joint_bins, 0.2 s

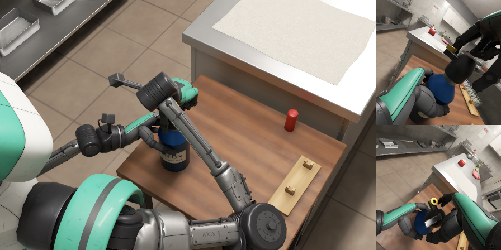R joints 50 51 -32 134 45 -103 55, 448 -183 202, -1 0 -100, 100 -6 -1, 80, tips 15 -1 124, 24 95 126, 7 95 125, -10 39 65, -21 39 60. L joints 18 6 -45 104 20 -32 71, 447 -192 101, -1 -95 -31, -100 1 0, 69, tips 15 -6 124, 21 -89 125, 4 -91 125, -12 -92 121, -27 -89 109. Torso joints 229. Camera -235 -449 1135, 57 19 -80, 31 -95 0

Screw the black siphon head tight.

141 128 131 127 140 123 125 214 128 128 128 128 128 128 128 128 128 128 128 128 128 128 128 128 128 128 129 128 127 128 145 128 128 128 128 128 128 128 128 128 128 128 128 128 128 128 127
